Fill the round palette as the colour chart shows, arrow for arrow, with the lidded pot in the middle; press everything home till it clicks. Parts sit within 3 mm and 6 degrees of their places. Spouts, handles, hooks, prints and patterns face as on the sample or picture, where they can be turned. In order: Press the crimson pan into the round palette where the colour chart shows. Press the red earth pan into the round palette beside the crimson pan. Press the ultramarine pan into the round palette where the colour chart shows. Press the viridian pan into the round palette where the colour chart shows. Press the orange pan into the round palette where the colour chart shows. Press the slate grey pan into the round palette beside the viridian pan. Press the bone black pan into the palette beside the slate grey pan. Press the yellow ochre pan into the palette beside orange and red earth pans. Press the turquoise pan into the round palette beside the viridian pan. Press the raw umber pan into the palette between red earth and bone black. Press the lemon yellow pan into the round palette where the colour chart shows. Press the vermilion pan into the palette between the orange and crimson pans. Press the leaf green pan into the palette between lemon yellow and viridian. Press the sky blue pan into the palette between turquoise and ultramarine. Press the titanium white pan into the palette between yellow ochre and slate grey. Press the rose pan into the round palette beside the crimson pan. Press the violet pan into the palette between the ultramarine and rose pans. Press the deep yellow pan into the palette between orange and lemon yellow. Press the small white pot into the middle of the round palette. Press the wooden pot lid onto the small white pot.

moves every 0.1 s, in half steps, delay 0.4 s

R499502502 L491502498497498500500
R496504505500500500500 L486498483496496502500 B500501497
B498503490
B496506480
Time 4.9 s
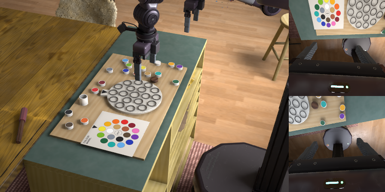C537 R557707649500600499540501592110e636684663 L508701553501600503544497590110e545588515

B495509470
B493511461
B492514453
B492516445
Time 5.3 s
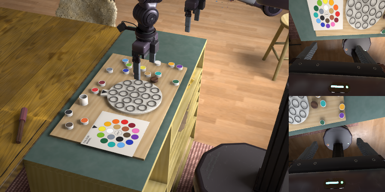C537 R558707650500600499542501591110e637684662 L506701553501600502545498589110e545588515

B491518438
L497504479 B489520433
L501504483 B487522428
L501504493501500498500 B487523424
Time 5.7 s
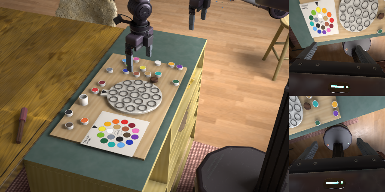C537 R566708657500600498556502583110e647684654 L499700569500600500558500582110e533588521

L498504506 B487524422
L495506512 B487523421
B488523421
B488522423
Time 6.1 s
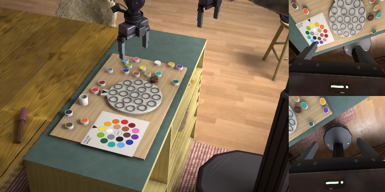C537 R580706657499600499572501569110e658684641 L496700586501600501574498567110e519589533

B488522427
B488520431
B489519437
B490517443
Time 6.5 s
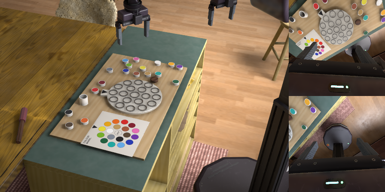C537 R594707660499600499587501549110e666684624 L495700611501600500588499547110e505589553

B492515450
B493512458
B495509467
B496507476
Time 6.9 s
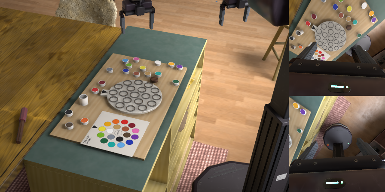C537 R606707657499600499595501531110e670684608 L500700629501600500596499529110e497589571

B498504486
hold
hold
hold
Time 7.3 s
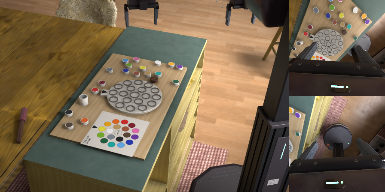C537 R612707656499600499598501521110e670684600 L504700639501600500598499518110e495589581

hold
hold
hold
R496506502 L497508503
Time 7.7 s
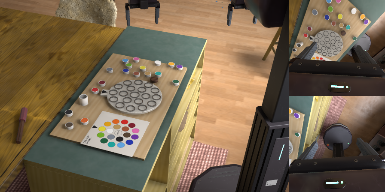C537 R613707656499600499598501520110e670684599 L504700640501600500598499518110e495589582

R497514503e516514484 L497518503e497512485
R497528503e516528484 L496528505e497524485
R497538503e514538483 L496538505e498534483
R496544502e515542482 L496546505e499538486
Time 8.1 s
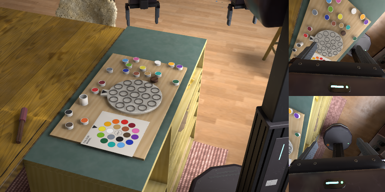C537 R613707656499600499598501520110e670684599 L504700640501600500598499518110e495589582

R496552502e517544480 L496556505e498542490
R497552503e518544481 L497554503e498542490
R497546503e516542484 L499548504e499540486
R496542502e514542483 L499544504e497538485
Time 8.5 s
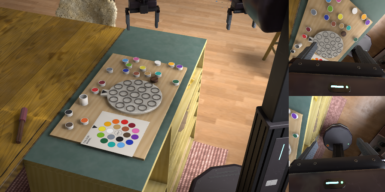C537 R613713656499600499598501520110e670689599 L504706640501600500598499518110e495594582

R496544502e514542483 L497546503e497538485
R497542503e513542485 L497542503e498538483
R497542503e513542485 L497544503e498538483
R496544502e513542485 L496546505e499538486
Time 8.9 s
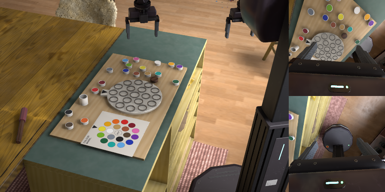C537 R613724656499600499598501520110e671701598 L504718640501600500598499518110e495606583

R496544502e516542484 L496546505e499538486
R497540503e514542486 L497542503e498538483
R497540503e513542485 L497542503e498538483
R497544500e513542485 L497546503e499538486
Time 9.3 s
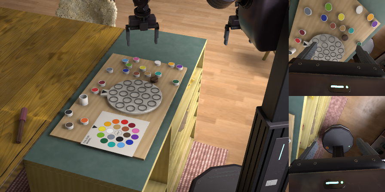C537 R613734656499600499598501520110e671710598 L504727640501600500598499518110e495615583

R497546500e514542483 L497548503e499540486
R497544503e513542485 L497546503e497538485
R497542503e512542486 L497544503e497538485
R496542502e513542487 L497542503e497538485
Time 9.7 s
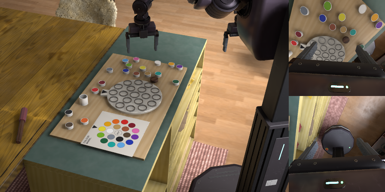C537 R613742656499600499598501520110e671719598 L504736640501600500598499518110e495623582

R496538502e513542487 L496540505e498536483
R499528502e509540489 L496532505e498534480
R497518503e510526488 L497520503e498520480
hold
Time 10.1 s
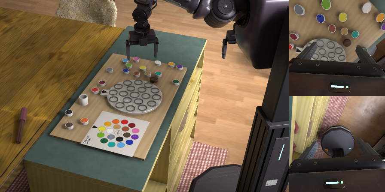C537 R613751656499600499598501520110e671728598 L504745640501600500598499518110e495633582

hold
hold
hold
hold
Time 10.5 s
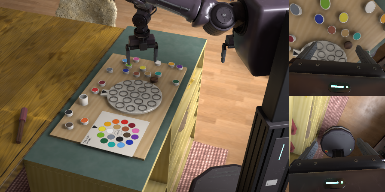C537 R613755656499600499598501520110e671733599 L504748640501600500598499518110e495637581

hold
L493504502
L487502503
L480500502500498503500
L472498500502496504500
L464496499502496504500e497498472
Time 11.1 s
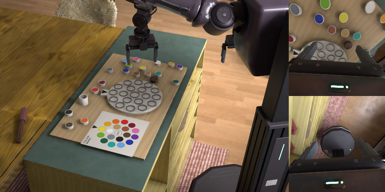C537 R613755656499600499598501520110e671733599 L504748640501600500598499518110e495637582

L460494498502496504500e499492470
L454492498502496504500e498494467
L450492495502494504500e498496465
L445492491501494506500
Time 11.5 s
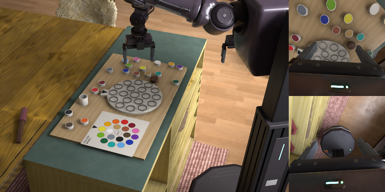C537 R613755656499600499598501520110e671733599 L498747639499600501598501520110e494637579

L444492490502494507500
L442494488503494505500
L443494487502494504500
L446496484500494503500e499506457
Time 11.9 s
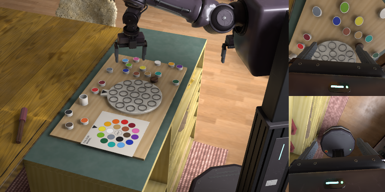C537 R613755656499600499598501520110e671733599 L488744637495600503597504523110e494637574

L449498483502494501500e497516456
L452502483502494501500e499516457
L453506484e501512462
L459508484500496500500e501512467
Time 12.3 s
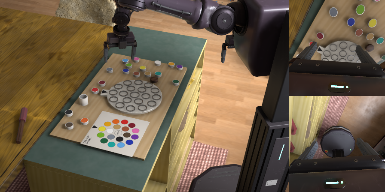C537 R613755656499600499598501520110e671733599 L476741632491600504596507528110e493639567

L463510485e503506469
L469512487500500497500e504498477
L473514488498500496500e504494480
L478516492498502496500e503496484
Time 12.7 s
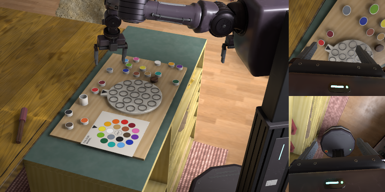C537 R613755656499600499598501520110e671733599 L468741626491599505595507531110e492645561

L481516497500504497500e503498484
L486516498498504496500e502500486
L489516501498506496500e502496488
L491516505498508496500e499498492
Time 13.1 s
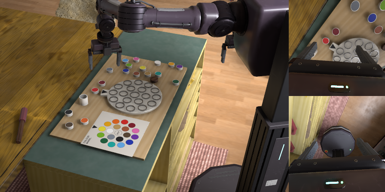C537 R613755656499600499598501520110e671733599 L463744621494600504595504531110e492653558

L494514508498508496500e499498494
L493510512500508497500e499496494
L493510512498510499500e499496494
L494508513498510499500
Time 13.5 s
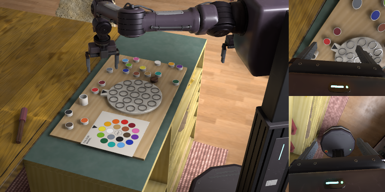C537 R613755656499600499598501520110e671733599 L461747621498600503596501526110e492658559

L493506515498510499500
L491504514498508499500
L491504514497508500500
L491502514497508500500e499488494
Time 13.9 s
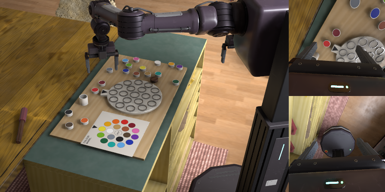C537 R613755656499600499598501520110e671733599 L461748623500600503598500519110e491661561

L493500512498506499500e499486492
L491500511500504500500e499486489
Re512504486 L492502509499506502500e499480489
L492502509
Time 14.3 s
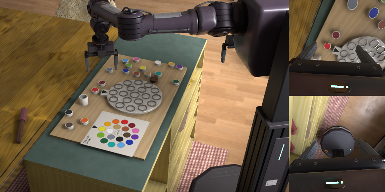C537 R613755656499600499598501520110e671733599 L460748625500600501599500513110e491663565

L494500508
L495504503498502499500
hold
hold
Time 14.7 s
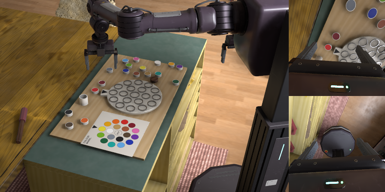C537 R613755656499600499598501520110e671733599 L459747626500600500600500509110e491662567

hold
hold
hold
L493506505
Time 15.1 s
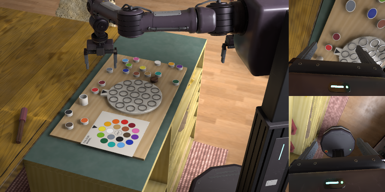C537 R613755656499600499598501520110e671733599 L459747626500600500600500509110e491662567

L492508506
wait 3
R498502506516500503500 L494544501500500500460
R497502510530500504500 L494580501500500500460
R495502512535500505500 L496580502500500500460
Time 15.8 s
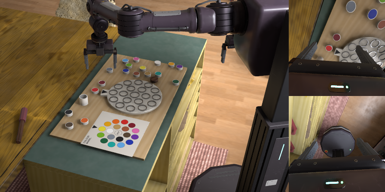C537 R613755656499600499598501520110e671733599 L459748627500600500600500509110e491662568

R494500510533500507500 L496560505
R496502505519500505500 L496536505
R497502503506500502500 L495514503500500500460
L493506502500500500460
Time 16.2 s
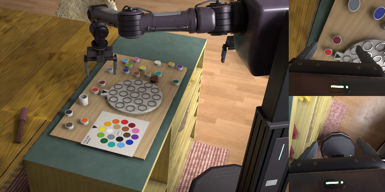C537 R613755657497599514598500520110e677733599 L459758626500600500600500509110e491664570

R496504502 L493504502500500500469
hold
hold
hold
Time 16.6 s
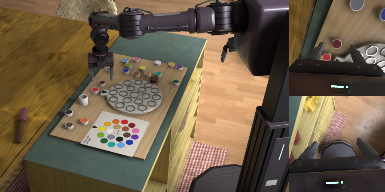C537 R613755658494596527598501520110e687732602 L459764627500600500600500509066e491666572

hold
hold
R495506503
hold
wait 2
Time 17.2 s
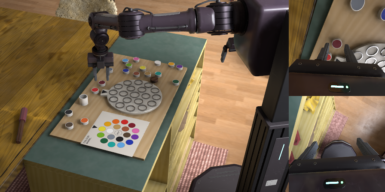C537 R612755658494596526598501520110e687732602 L459764627500600500600500509042e491666572

L496518505
L496530505
L496530505
L495522503498500499482
L495514503
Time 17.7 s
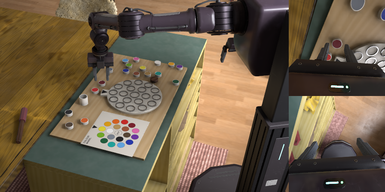C537 R612755658494596526598501520110e687732602 L459764627500600500600500509042e491666572

L497510503
L497508503
hold
hold
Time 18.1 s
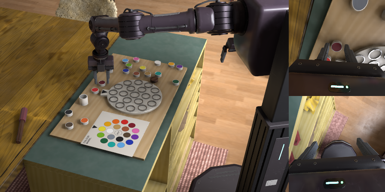C537 R612755658494596526598501520110e687732602 L459768627500600500600500509042e491668574

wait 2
L495494503501500498490
L500480503
L520474501500500500500
L544478497
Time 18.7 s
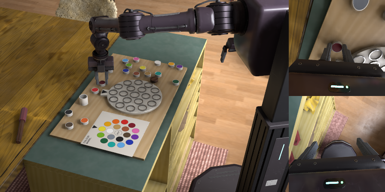C537 R612755658494596526598501520110e687732602 L459769627500600500600500509029e492669574

L573482493
L596488491
L604494491
L606498492
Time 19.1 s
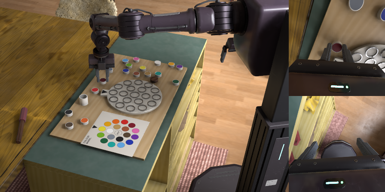C537 R612755658494596526598501520110e687732602 L461765627500600500600500509029e491666571

L606502492
L603506492
L587510492
L569512495
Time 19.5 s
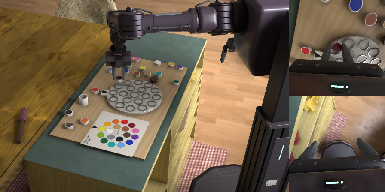C537 R612755658494596526598501520110e687732602 L484761625499600500600501509029e491661561

L545512499
L526514501
L510512501
hold
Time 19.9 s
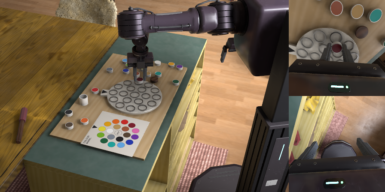C537 R612755658494596526598501520110e687732602 L504761623500600500600500509030e491660560

hold
L497508503
L499514504
L499516504
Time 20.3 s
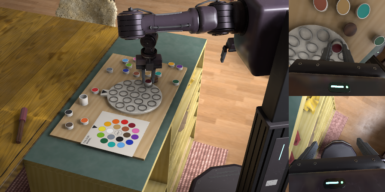C537 R612755658494596526598501520110e687732603 L511763622500600500600500509030e491661562

L497518503
L496520502
L496522502
L497524503
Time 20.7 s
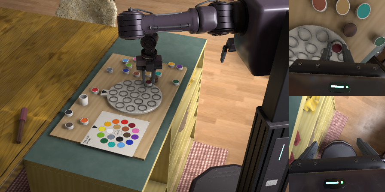C537 R612755658494596526598501520110e687732602 L512764623500600500600500509030e491662562

L497526503
L497518503
L496510502501500498512
L496506502
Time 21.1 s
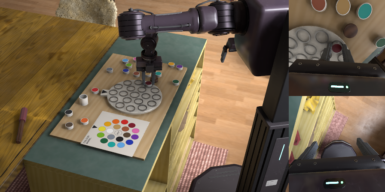C537 R613755658494596527598501520110e687732603 L511766623500600500600500509030e491663563

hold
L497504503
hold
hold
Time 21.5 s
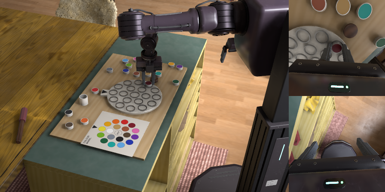C537 R612755658494596526598501520110e686732603 L511766623500600500600500509030e491663563

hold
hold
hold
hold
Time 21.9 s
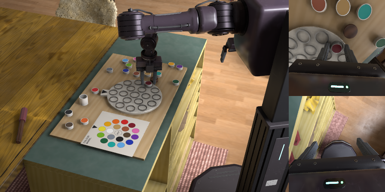C537 R612755658494596526598501520110e687732603 L511766623500600500600500509042e491663563

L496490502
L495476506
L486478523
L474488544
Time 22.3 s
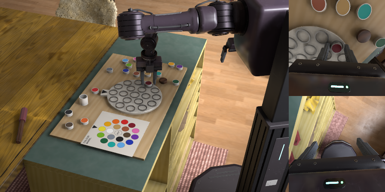C537 R612755658494596526598501520110e687732602 L511766623500600500600500509042e491662563

L459502568
L451510584
L453516578e502516554
L462518562e504510542
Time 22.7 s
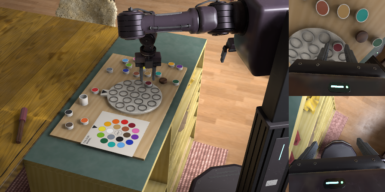C537 R612755658494596526598501520110e687732602 L509761627500600501600500509042e491663564

L475514542
L485514521
L490508512
hold
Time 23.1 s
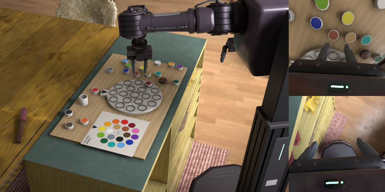C537 R612755658494596526598501520110e687732603 L499763643501600500600499509042e492668577

hold
hold
L496518502
L496530502
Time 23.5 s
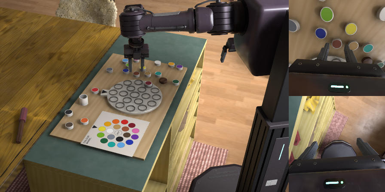C537 R612755658494596526598501520110e687732602 L497764646501600500600499509042e492670580

L497528503
L497520503499500502482
L499516502
L499512502
hold
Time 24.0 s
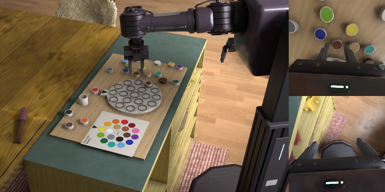C537 R612755658494596526598501520110e687732602 L497767646500600500600500509042e493671581

hold
hold
hold
L496492502498500499490
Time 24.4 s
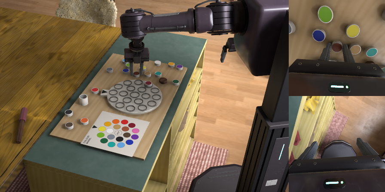C537 R612755658494596526598501520110e687732602 L498769646499600500600501509030e493672581

L497478497
L501472483
L507474464
L509478440
L513484422
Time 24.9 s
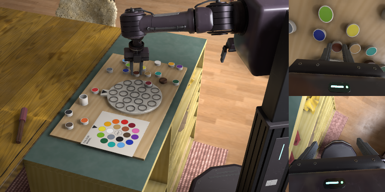C537 R612755658494596526598501520110e687732602 L497767646500600500600500509030e493672581

L514488415
L514494418
L512502429
L509510445
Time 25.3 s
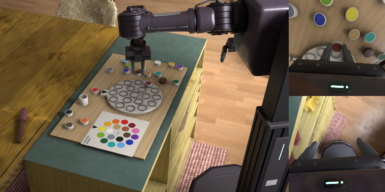C537 R612755658494596526598501520110e687732602 L500761633500600500600500509030e491664568

L504522464
L501528480
L498520493
hold
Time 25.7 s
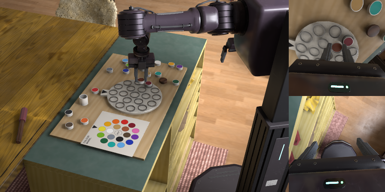C537 R612755658494596526598501520110e687732602 L503759618500600500600500509030e492658557

hold
hold
L497510500
L497514500
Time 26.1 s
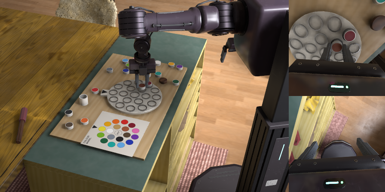C537 R612755658494596526598501520110e687732602 L504763613500600499600500509030e492656554

L499516502
L497518503
L496520502
L496522502
L496526502501500498500
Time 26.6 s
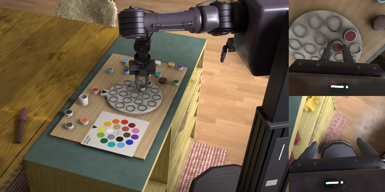C537 R612755658494596526598501520110e687732602 L504765613500600499600500509030e492657555

hold
L497518500
L497510500498500499510
L497508500498500499509
